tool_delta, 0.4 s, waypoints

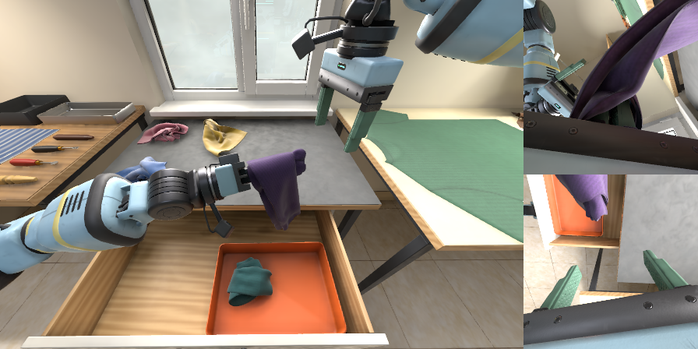R 138 164 297, 0 100 0, -28 0 96, 90. L 39 222 260, 96 -7 28, -16 70 70, 7. Base. Head 0 43. Camera 610, 0 68 73, 100 0 0

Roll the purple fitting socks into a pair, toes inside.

L502503500502499467501 B500500500
